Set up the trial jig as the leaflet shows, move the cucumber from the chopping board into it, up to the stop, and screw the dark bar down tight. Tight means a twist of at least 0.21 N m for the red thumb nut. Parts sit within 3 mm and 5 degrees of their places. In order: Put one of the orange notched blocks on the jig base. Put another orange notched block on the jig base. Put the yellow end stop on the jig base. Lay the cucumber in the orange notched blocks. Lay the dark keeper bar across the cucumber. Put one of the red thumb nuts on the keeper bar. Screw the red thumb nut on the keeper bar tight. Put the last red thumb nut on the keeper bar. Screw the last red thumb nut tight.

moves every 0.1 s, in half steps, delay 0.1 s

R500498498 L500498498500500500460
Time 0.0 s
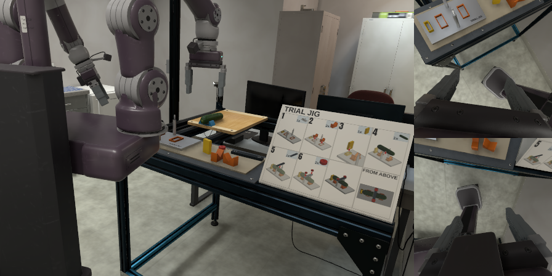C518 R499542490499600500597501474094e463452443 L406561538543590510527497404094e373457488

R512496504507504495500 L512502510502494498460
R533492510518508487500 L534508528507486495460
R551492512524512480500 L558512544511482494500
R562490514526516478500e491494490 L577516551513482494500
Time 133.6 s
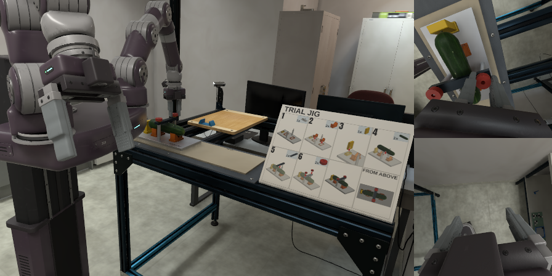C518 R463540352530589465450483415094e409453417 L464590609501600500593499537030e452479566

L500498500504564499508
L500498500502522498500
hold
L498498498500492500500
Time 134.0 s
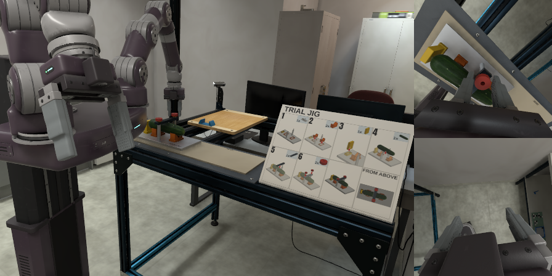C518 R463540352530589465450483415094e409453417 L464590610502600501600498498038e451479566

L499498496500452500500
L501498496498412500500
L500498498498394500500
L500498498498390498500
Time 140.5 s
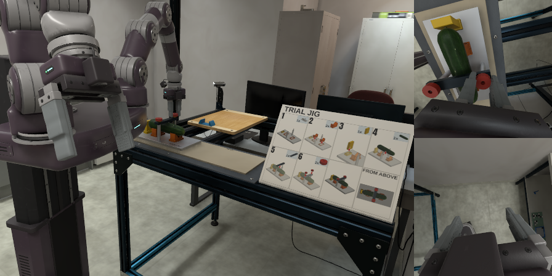C518 R463540352530589465450483415094e409453417 L464590609501600500589499546030e452480566

L500498498502564500508
L500498498502522498500
hold
L498498498500492500500
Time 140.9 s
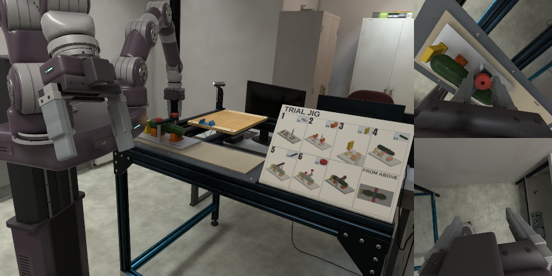C518 R463540352530589465450483415094e409453417 L464590610501600501600499498038e452480566

L498498498498454500500
L500498498498412500500
L500498498498392500500
Re500500500 L500498498500390500500e501494504
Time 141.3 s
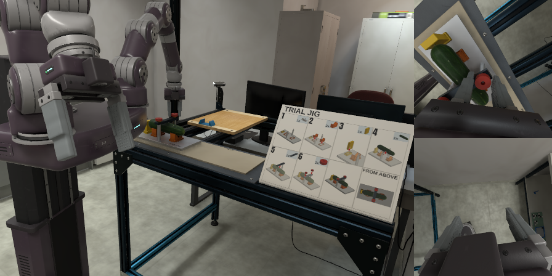C518 R463540352530589465450483415094e409453417 L464590610501600500598499522038e451480566

L498498498500392500500
L499498496498392498500
L500498498498390498500
L500498498498390500500
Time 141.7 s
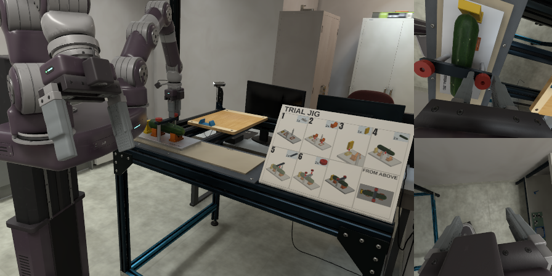C518 R464540352530589465450483415094e409453417 L464590610501600501541499591038e452479566

L501498496498392500500
L500498498498390500500
L500498498498390500500
L498498498498392498500
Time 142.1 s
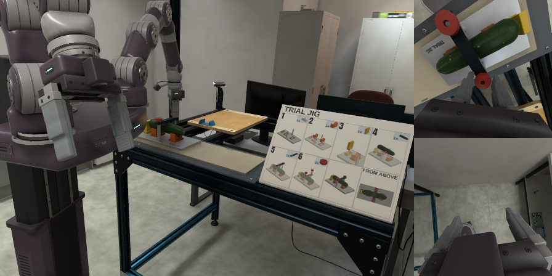C518 R463540352530589465450483415094e409453417 L464590610501600501460500592038e452479566

L498498498500390498500
L499498496498390500500
L501498496498390500500
L500498498498390500500
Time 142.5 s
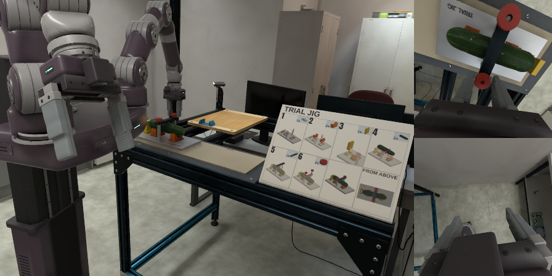C518 R463540352530589465450483415094e409453417 L464590609501600501406500533038e452479566

L500498498498390498500
L500498498498392498500
L498498498500390500500
L498498498500390500500
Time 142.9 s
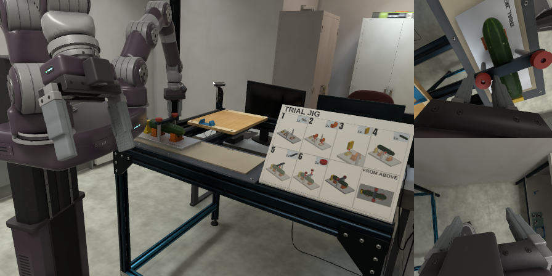C518 R464540352530589465450483415094e409453417 L464590610501600500412501453038e452479566

L501498496498392498500
L501498496498390498500
L500498498498390500500
L500496500500390500500
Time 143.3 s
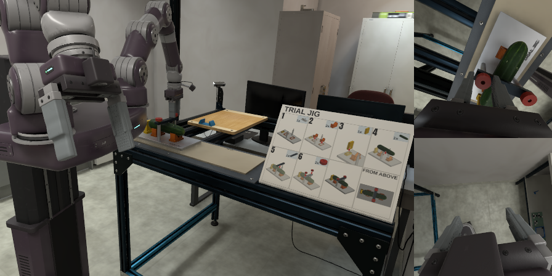C518 R463540352530589465450483415094e409453417 L464590609501600500476501403038e452479566

L500498498500390500500
L500498498500392498500
L500498498498390498500
L498498498498398500500
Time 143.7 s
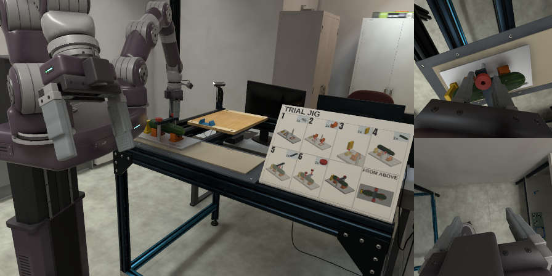C518 R463540352530589465450483415094e409453417 L464590610501600501555500417038e452480566

L498498498500436500500
L501498496500478500500
L501498496
hold
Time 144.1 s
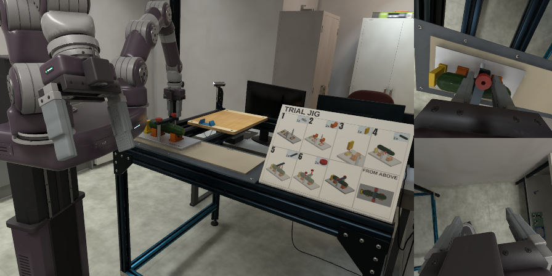C518 R463540352530589465450483415094e409453417 L464590610501600501588499452038e452480566

L498498498500500500482
hold
hold
hold
L500498498502508500500
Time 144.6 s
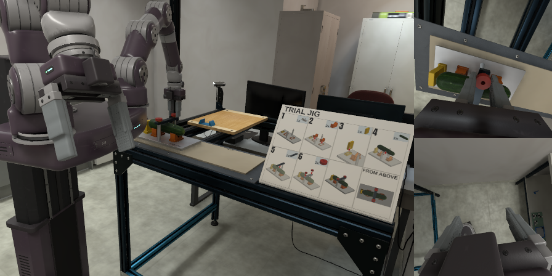C518 R464540352530589465450483415094e409453417 L464590609501600500588499453030e452480566

L500498498502546500500
L498498498502588500500
L498498498502606500500
L498498498504608501500
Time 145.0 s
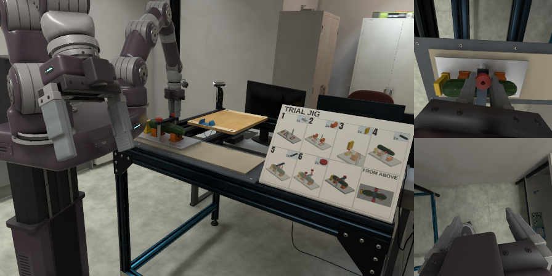C518 R463540352530589465450483415094e409453417 L464590609501600500567499426030e451480566

L498498498504610501500
L498498498504610501500
L498498500504610501500
L498498500504610503500
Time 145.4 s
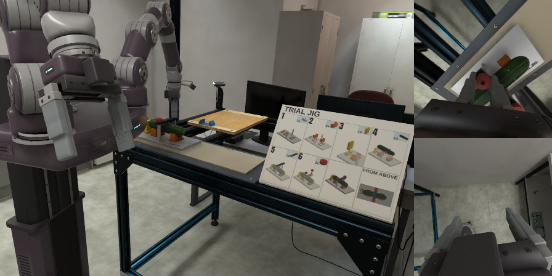C518 R464540352530589465450483415094e409453417 L464590609502600500501500400030e451480566

L498498500504610501500
L500498500502610500500
L500498500502610500500
Re500500500 L500498500504610501500e501494504
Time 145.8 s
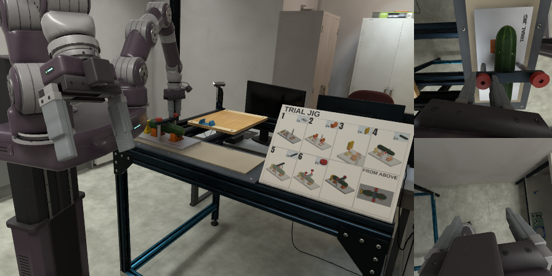C518 R464540352530589465450483415094e409453417 L464590609501600500427501431030e451480566

L500498500504608501500
L500498500504608501500
L500498500502610500500
L500498500502610500500
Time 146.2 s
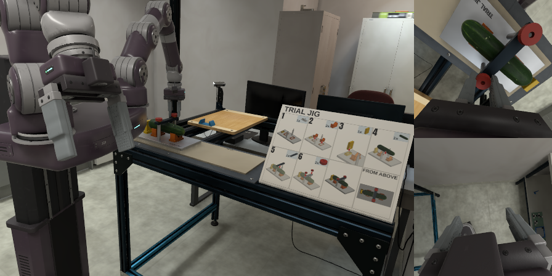C518 R463540352530589465450483415094e409453417 L464590609501600500401501517030e452479567

L500496500502610500500
L500496500504610501500
L500496500504610501500
L500496500504610501500
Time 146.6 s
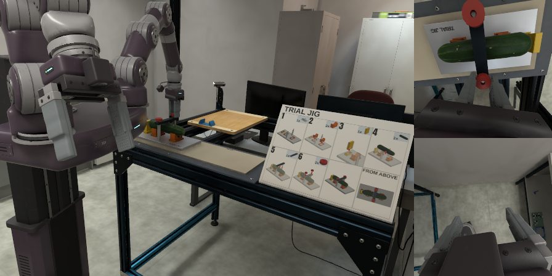C518 R463540352530589465450483415094e409453417 L464590609501600499438501578030e452480567

L500496498504610501500
L500496498504610501500
L500496498504610501500
L500496498504610501500
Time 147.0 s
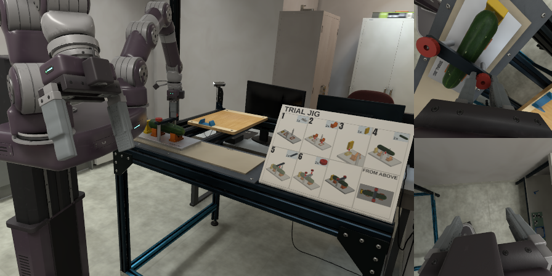C518 R463540352530589465450483415094e409453417 L464590609501600500526500597030e452480566

L500496498504610501500
L500496498502612500500
L500496498502610498500
L500496498502602498510
